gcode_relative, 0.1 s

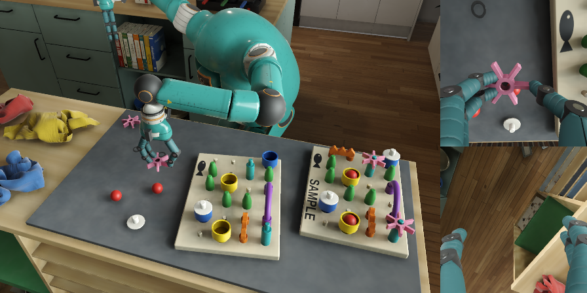R 363 -377 1057, 0 1 -100, 32 95 1, 126, tips 0 -75 146, 12 74 147, -12 74 147. L 525 322 951, -1 0 -100, -55 84 1, 40, tips 0 29 145, 12 -28 146, -12 -28 146. Base. Camera 820 1061 1661, -43 -63 -65, -82 57 -2

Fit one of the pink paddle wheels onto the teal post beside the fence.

T2 G91 G1 X-6.4 Y22.2 Z4.2 A-0.2 B-0.1 C-1.1 S24.7
T2 M100 (thumb) 0.0 -1.8 -0.2
T2 M100 (middle) 0.0 1.0 0.0
